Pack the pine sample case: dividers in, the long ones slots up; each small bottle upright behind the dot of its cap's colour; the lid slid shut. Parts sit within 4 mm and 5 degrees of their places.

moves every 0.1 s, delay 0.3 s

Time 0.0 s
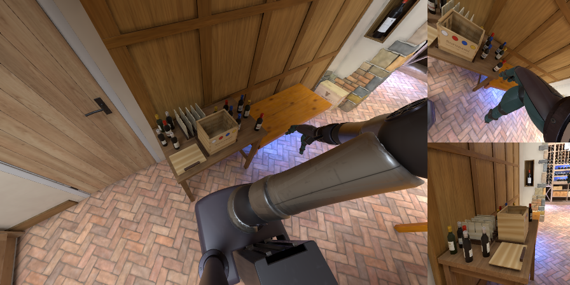C557 R601650347500600500474500597096t515488623i521606624m504606625r487607622l472604602e570537274

hold
B503498503
B511492509
R500500501 B522483518
B533475526
B541470534
B547466539
B551464542
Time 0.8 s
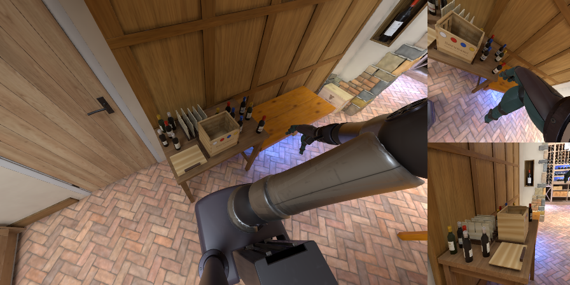C556 R601649348500600501474500597096t515488623i521606624m504606625r487607622l472604602e570537273

B552463542
B550465540
B545468537
B538473532
B529478525
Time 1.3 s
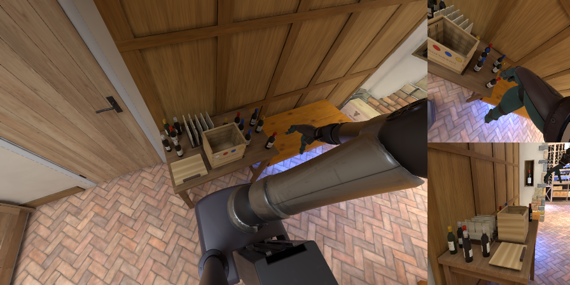C557 R601650347500600500474500597096t515488623i521606624m504606625r487607622l472604602e569537270

B519486516
B508494507
hold
hold
hold
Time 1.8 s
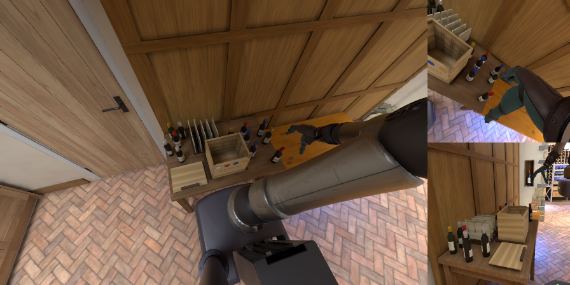C557 R601650346500600500474500597096t515488623i521606624m504606625r487607622l472604602e569537272

hold
hold
hold
hold
hold
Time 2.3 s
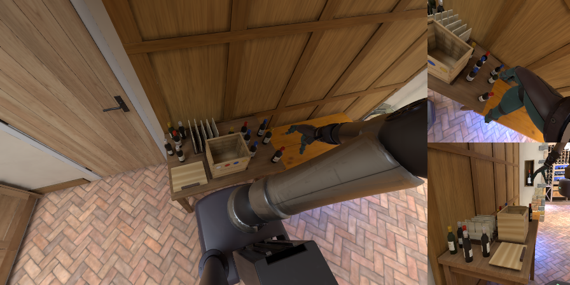C557 R601650347500600500474500597096t515488623i521606624m504606625r487607622l472604602e570537274

hold
Ri501500500r500494501l500499500
Ri502500500m501500500r500467498l502482507
Rm502500500r502438474l505451500
Ri502500500m502500500r502445453l507438474
Rr503469452l505456455
Rl503484459
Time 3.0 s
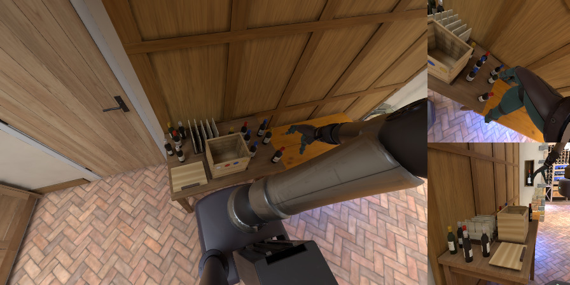C557 R601650347500600500474500597096t515488623i522605624m504606625r487596623l472600604e570537274

Rr500499491
Rr500500498
R495504502t500510501i500486501m500489500r500501496l500500497
R485513506500499500500t500512501i500485501m500488500e502501510
R472524512500496500500t500513501i500487500m500488500e508505515
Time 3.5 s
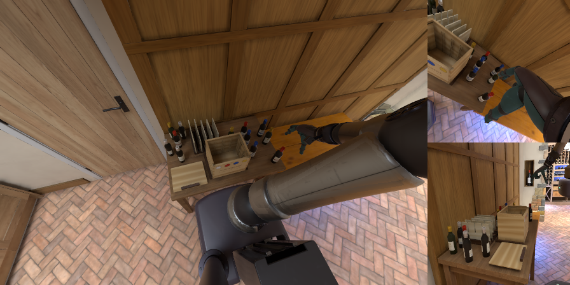C557 R601650347500600500474500597096t515488623i524605624m506606625r490539570l479539562e570537274

R460534517500492500500t500512500i500489500m500488500
R452540521500487500500t500513500i500488500m500488500
R448544523500482500500t500512500i500488500m500488500
R446544524500479500500t500511500i500488500m500488500
R444543525500478500500t500510500i500488500m500488500
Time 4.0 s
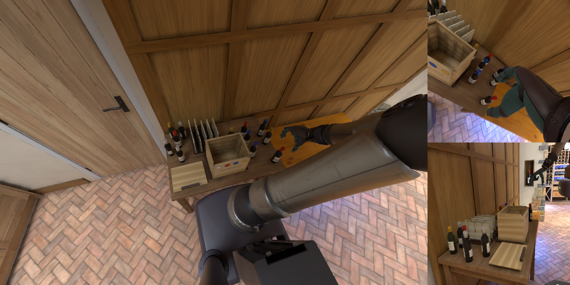C557 R595656350500600500471500596072t515503624i524588625m506591625r490540567l478539559e572538277

R441538526500477500500t500510500i500489500m500488500
R439533527501477500500t500509500i500494500m500489500
R436525528501477500500t500509500i500496500m500495500
R434518529501477500500t500503500m500496500
R432511529500477500500t500501500m500499500
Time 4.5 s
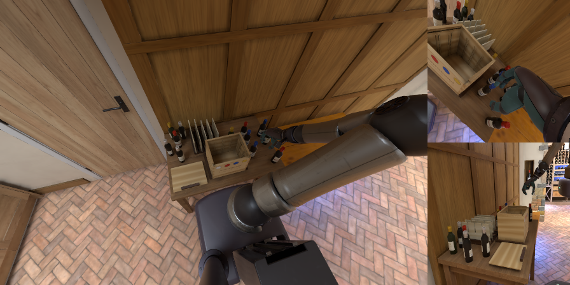C557 R574673360500600499447500585035t515520624i524568626m506572626r490540567l478539559e585549289

R431506529500476500500t500504499i499497499m500496499r500500499
R431503530500476500500t500502500i500501500m500499500
R431503530501477500500i500501500
R432505529501477500500m500501500e464513549
R432508529501477500500
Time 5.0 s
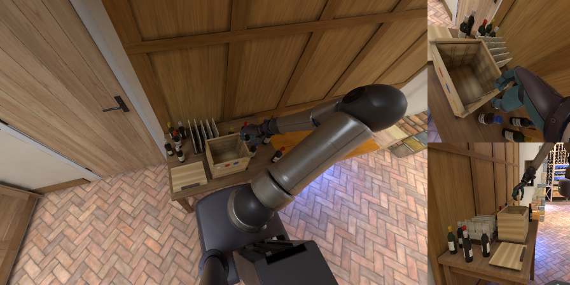C557 R548680372500600499423500563022t515527624i524564625m506565625r490540566l478539559e584557308

R432511529500477500500
R433513529500477500500
R433516529500477500500
R434518528500477500500
R434520528500477500500
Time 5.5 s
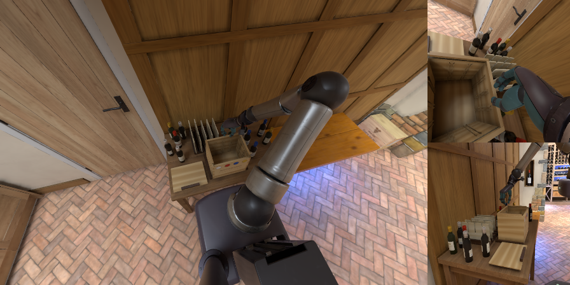C557 R522683384500600500407500536021t515528625i524565625m506564625r490540566l478539559e570562327

R435521528501477500500
R434521528501477500500
R435521528501477500500
R435520528500478500500
R436520528500481500500
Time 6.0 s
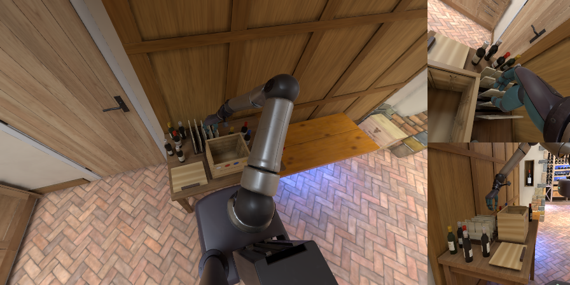C557 R496690396500600499400500505021t515528625i524565625m506564625r490540566l478539559e553575344

R443521525500486500500
R455522519501491500500
R470520512
R484513506
hold
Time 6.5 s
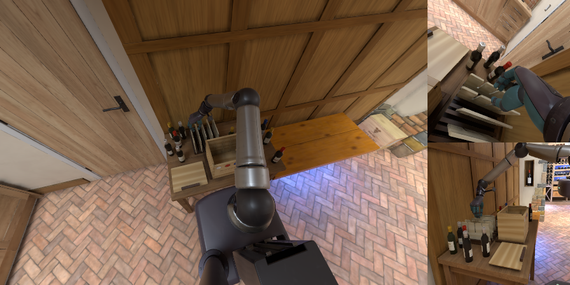C557 R471699407501600499403500477021t515528625i524565625m506564625r490540566l478539559e531596354

hold
R500500500
hold
hold
R501508499500500501500t500506500i500495500m500496500
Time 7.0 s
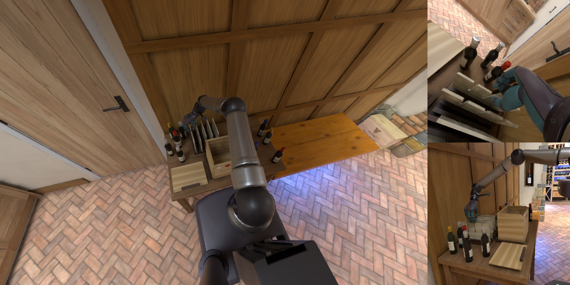C557 R463704411501600500404501473021t515528625i524565625m506564625r490540566l478539559e524605356

R502517499
R502522499t500506500i500495500m500495500
R502520499t500505500i500495500m500495500
R501513499t500505500i500495500m500495500
Rt500505500i500494500m500495500
Rt500505500i500494500m500495500
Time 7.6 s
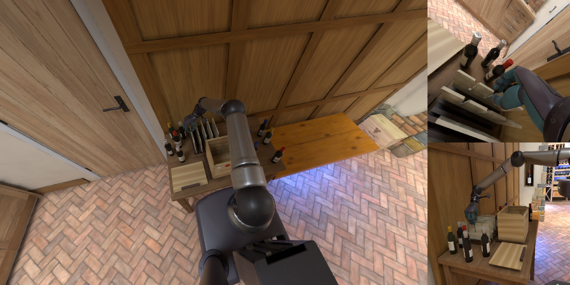C557 R463708411500600500404500473012t515534625i524560625m506560625r490540566l478539559e524609356

Rt500502500i500498500m501500500
Rt500507498i499498499m500499499
Rt501511496i498496498m500497498r500500497l501501498
Rt501513495i498494497m499495497l501501497
Rr500500497
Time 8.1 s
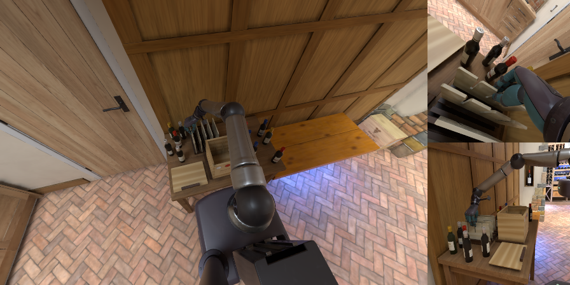C557 R463711411500600500404500473002t515537626i524554626m506555626r490540566l478539559e523612356

Rt501513495i499492497m500493497r500500497l501501498
Rt501512496r500500497l501501498
Rl500500498
Rr500500497l500500498
R501498499
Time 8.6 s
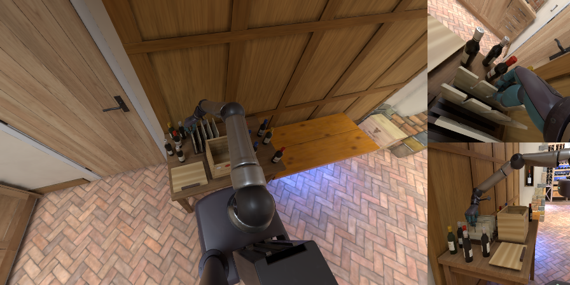C557 R463712411500600500404500473001t515539624i524555626m507555625r490540562l479540556e523612356

R501497498t501513496r500501497l500501498
hold
hold
Rr500501499l500501499
R501499499
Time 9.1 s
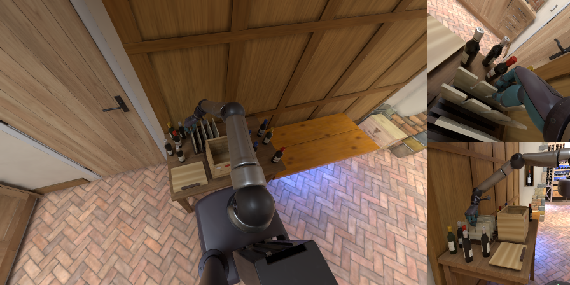C557 R463711411500600500404500473001t516539625i524554626m507555625r490541558l478541553e523612356

hold
Rt501513495r500501499
R501494499
R501485499
R501470499
R501454499
R501440499
R501432499
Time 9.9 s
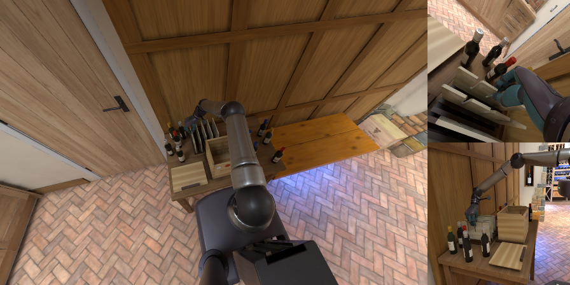C557 R463710410500600500404500473001t516539625i524554626m507555625r490542556l478542551e524610356

R502429498500502500500
R503431497500507500500e507448485
R506436495500513500500e509446482
R509443493500519500500
R512450491500523500500
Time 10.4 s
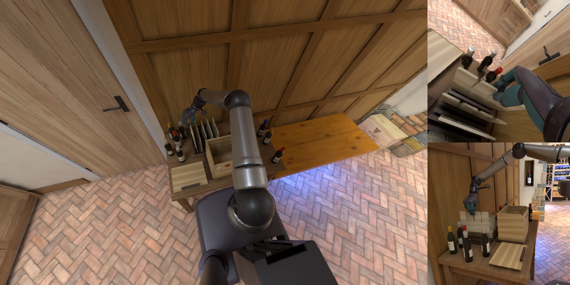C557 R463689411500600500404500473000t516539624i524554625m507555625r490542556l478542551e526594354

R514456488499525500500
R517461486499526500500
R521465483500526500500
R525470480500526500500
R528475478500526500500
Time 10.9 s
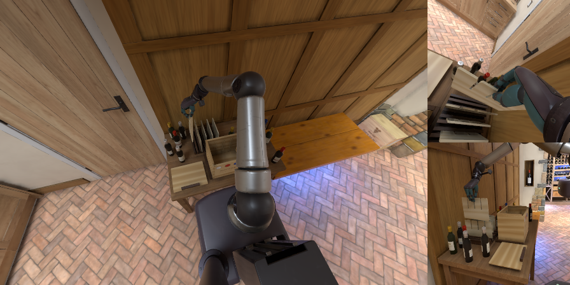C557 R466666408500600500400500497000t516539624i524554625m507555625r490542556l478542551e531572345

R530480476500525500500
R531484475500525500500
R533489474500525500500
R533493473500525500500
R534496472500525500500
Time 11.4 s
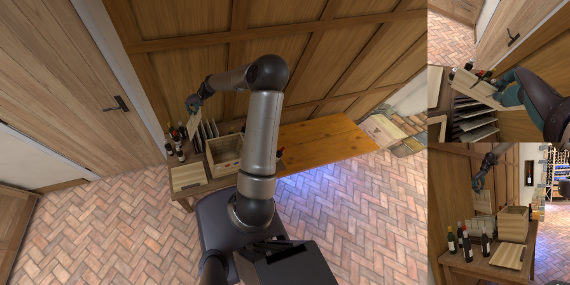C557 R475655401500600500405500532000t516539624i524554625m507555625r490542556l478542551e537553331

R534499472500526500500
R534501472500526500500
R534502472500526499500
R534503472500525499500
R534503472500525500500
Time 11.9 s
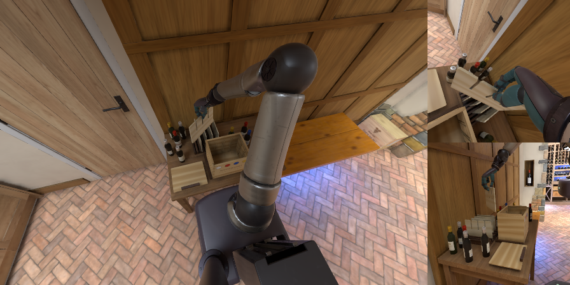C557 R488652391499600500422499562000t516539624i524554625m507555625r490542556l478542551e540542317

R534504472500525500500
R534503472499525500500
R534503472499525500500
R534503473500525500500
R535504472500526499500t502513495i498494498r500501499
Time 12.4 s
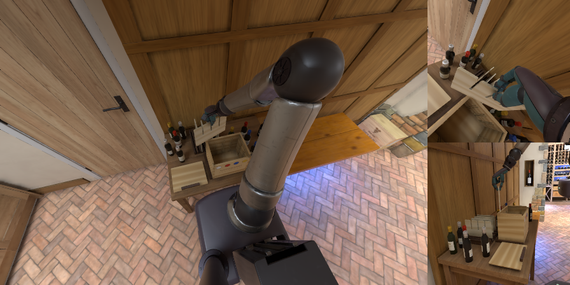C557 R501653381499600500448499585000t516539624i524554625m507555625r490542556l478542551e541536305

R537504471500527499500
R537504470500525499500e494493477
R537504470500521500500e502494479
R533504473500515500500
R527503478500509500500
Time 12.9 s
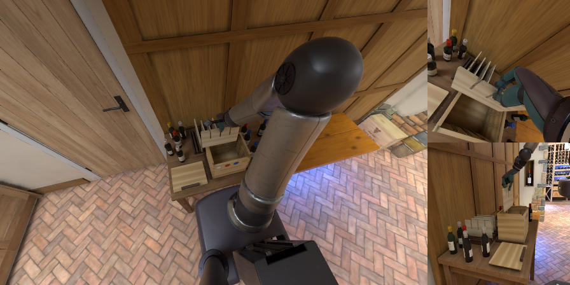C557 R514655370500600500480500598000t516539624i524554626m507555625r490543556l478542551e537532294

R518502484
R510501491
hold
hold
R501500499
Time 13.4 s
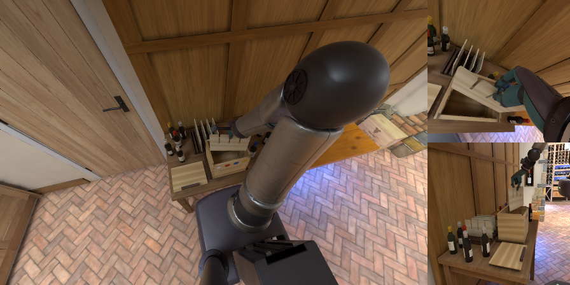C557 R525656361500600500501500600000t516539624i524555626m507555625r490543556l478542551e539530288

hold
hold
R502508499502501499500
R502515498503501499500
R502524499504500500500
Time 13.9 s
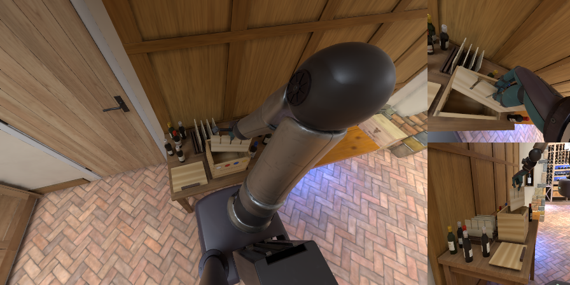C557 R526657360500600500501500600000t516539624i524555626m507555625r490543556l478542551e540530287

R501527499
R500522500502498501500
R499514499501495500500
R500505499500490500500
R500500499500485500500
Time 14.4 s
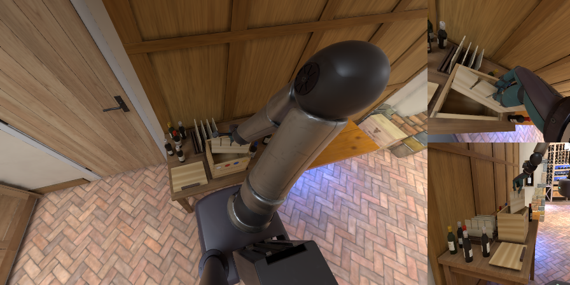C557 R527663360501600503502497600000t516539624i524555626m507555625r490543556l478542551e546533296

R501498499500481500500
R501498499500481500500
R501498499500485500500
hold
hold
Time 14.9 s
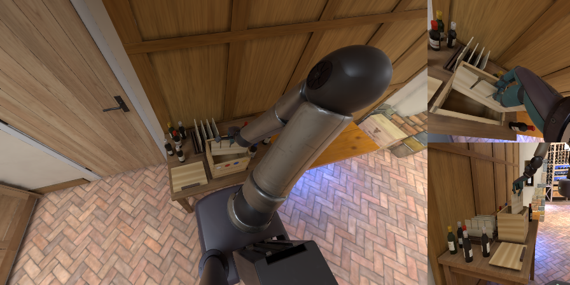C557 R527666360500600504488496599000t516539624i524555626m507555625r490543556l478542551e554536299

hold
hold
hold
hold
hold
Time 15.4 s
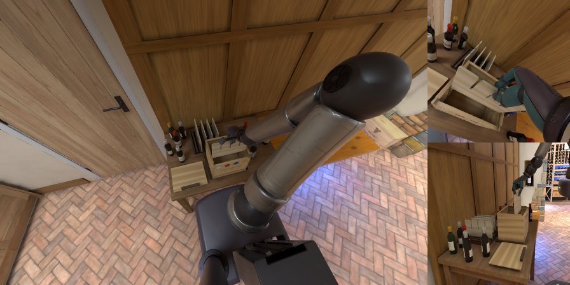C557 R527666360499600504475496597000t516539624i524555626m507555625r490543556l478542551e560538298

hold
R500500499
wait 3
R500500499501500501500
R500500500
R500502500
R500504499
R500508499
R500511499t501512496i499494498m498493497
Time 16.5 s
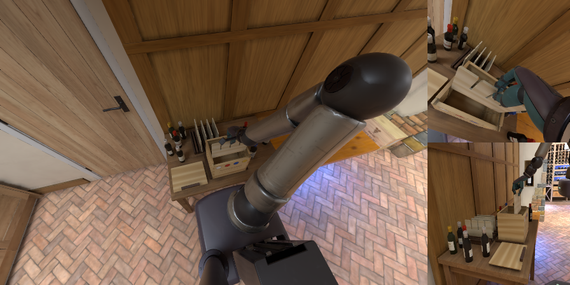C557 R527666360499600504475496597000t516539624i524555626m507555625r490543556l478542551e561538298

R500510499
R500506499
Rm500494497
hold
hold
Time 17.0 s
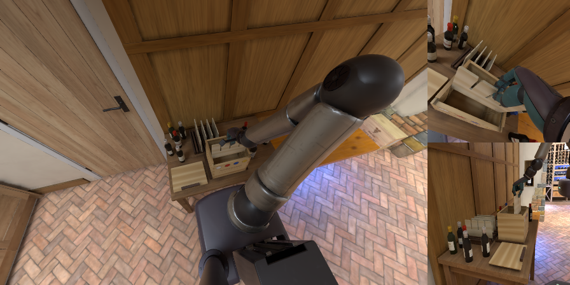C557 R526669360498600504475496597001t515539624i524554626m506555625r490543556l478542551e563540302

R500511499e511511512
R500523499
R501538500
R501547500
R500554500
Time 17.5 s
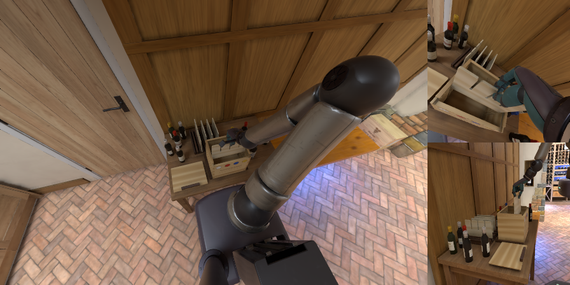C557 R526672360499600504475495597001t515539624i524554626m506554625r490543556l478542551e564541304

R500557499499499499500
R500558498
R500557498498499499500e517562540
R500552498
R500545498
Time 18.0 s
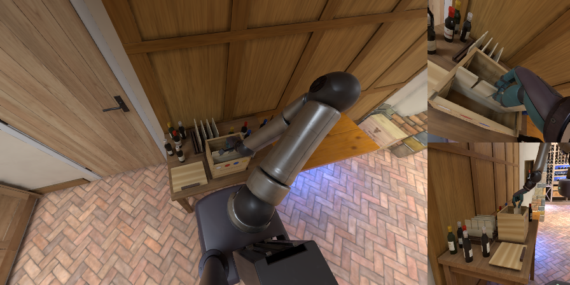C557 R526691360499600504475496597001t516539624i524554626m506554625r490543556l478542551e574559321

R500535498
R500525499
R500515499
hold
hold
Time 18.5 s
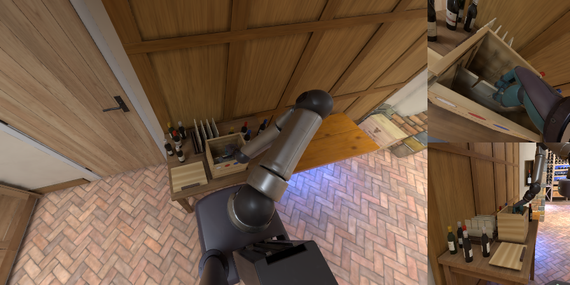C557 R526710360499600502474498596001t516539624i524554626m506554625r490543556l478542551e579580334

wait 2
R500500498t501506498i499497499m500497499
Rt501500500i500500501m500499500
R500499497t500498500i500502500m500502500
Rt500496500i500505500m500504500
R500499498t500495500i501509500m500506500r500499502l500499501
Ri500506499m500505500r500496503l501498505
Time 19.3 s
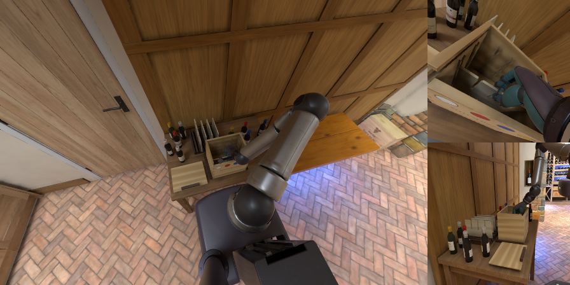C557 R526712360499600502474498596002t516538624i524555626m506555625r490543556l478542551e580584336

Rt500498500i500502499m500503500r500498506l500499503
Rr500499504l501498504
Ri500499500r500500503l501498503
R500497499t499496500i500503500m500504500r500500502
R500484498r500500502l500500502
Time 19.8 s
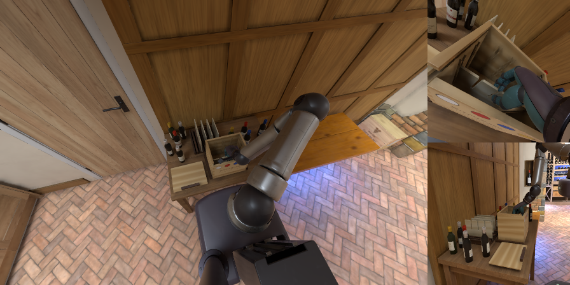C557 R526712359499600502474498597014t516533625i524562625m506561625r490540559l478540555e580584336

R501467497m500503500r500500502
R501448496r500500502l500500501e490444471
R499439497r500500502l500500501
R489447507500495500500r500500502
R477461520500489500500
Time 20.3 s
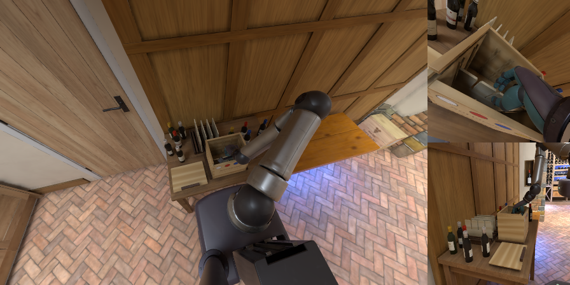C557 R526708359499600502474498597020t515529625i524564625m506565625r490540563l479539558e579580334

R470475529500482500500
R469483532500478500500
R471487530500475500500
R472489529500474500500
R472491529500474500500
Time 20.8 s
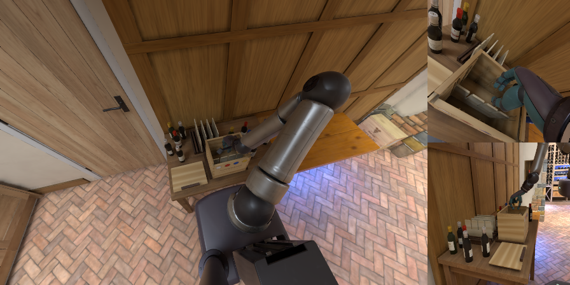C557 R522690364499600502465498594021t515529624i524565625m506565625r490540566l478539559e571560325

R472493529500474500500
R471496529500474500500
R471499529500474500500
R472501529500474500500
R472504529500474500500
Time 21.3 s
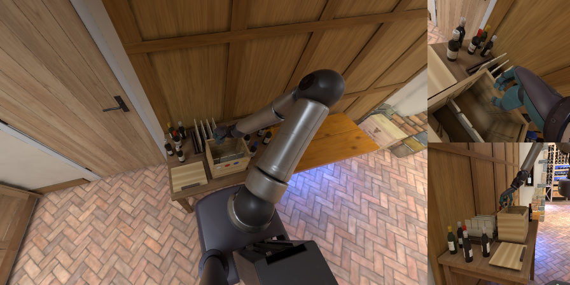C557 R510686376499600501436498576021t515529624i524565625m506565625r490540566l478539559e569561327

R472507529500474500500
R472509529500474500500
R473511528500474500500e491542528
R473512528500474500500e486543528
R473513527500474500500e481545528
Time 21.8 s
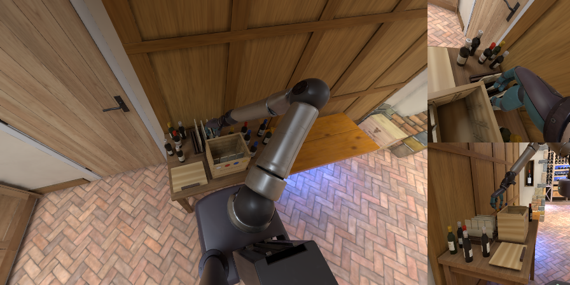C557 R499687388499600500413499549021t515529624i524565625m506565625r490540566l478539559e571573335

R472515527500474500500
R473516527501474500500
R473516527501474500500
R473516527501474499500
R473517527500475499500
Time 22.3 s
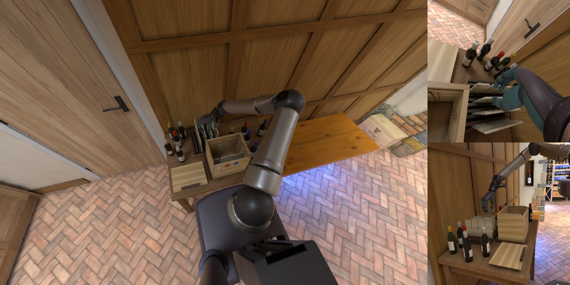C557 R488692399499600500401499515021t515529624i524565625m506565625r490540566l478539559e566590346

R475521524500479499500
R479524520500485500500
R487519513
hold
R498504502
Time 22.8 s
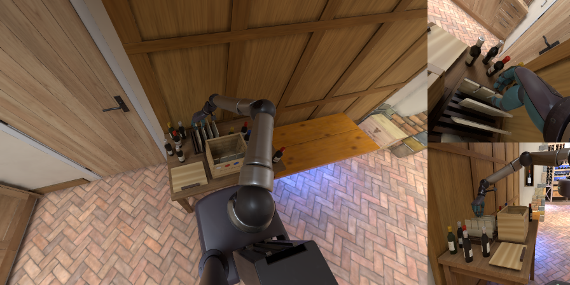C557 R477699410500600500402500480021t515529624i524565625m506565625r490540566l478539559e550608355

R500500500501499500500
hold
R500499499
R500501499500500500500t500505500i500495500m500495500
R500509499
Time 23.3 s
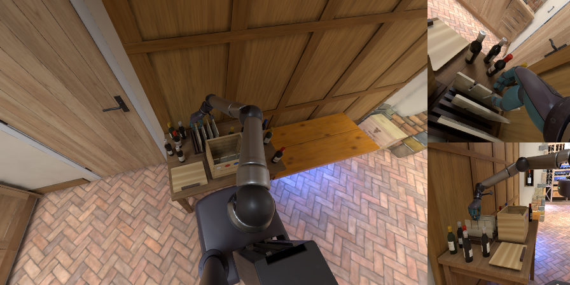C557 R474704414500600500404500473021t515529624i524565625m506565625r490540566l478539559e542616356

R500517499t500505500i500495500m500495500
R500521499t500505500i500495500m500495500
R500519499t500505500i500495500m500495500
R500512499t500505500i500494500m500495500
Rt500505500i500494500m500495500
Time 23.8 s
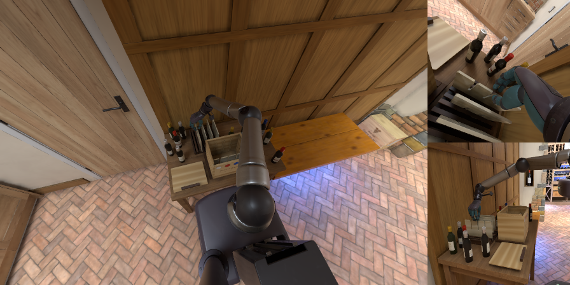C557 R474706414500600500404500473012t515534625i524560625m506560625r490540566l478539559e541618356

R501502499t500502499i499498499m500499499
Rt501506497i499498498m500498498r500500499
Rt501511496i498496498m500497498r500500497l501501498
Rt501513496i499495498m500495498l501501497
Rr500500497
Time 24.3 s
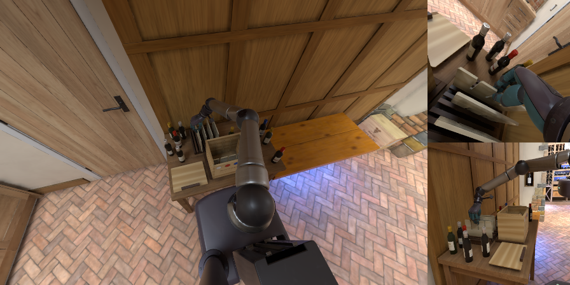C557 R474711414500600500404500473002t515537625i525554626m506555626r490540566l478539559e540621356

Rt501511496i499494498r500500497l501500498
Rl500500498
Rr500500497l500500498
R500498499
R500490499r499500497l500501498
R500479499
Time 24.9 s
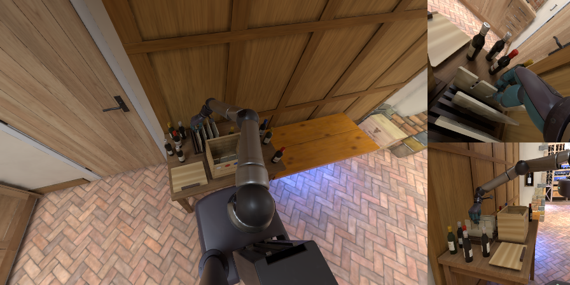C557 R474711414500600500404500473001t515539624i524555625m507555625r491540561l479540555e540621356

R501462499
R501448499t500507498i499496499m499497499r500501499l500501498
R501436499
R501430499500499500500t500509497i499496498m499496498
R500429498500496500500t501510496m500495497r500501499e504463496
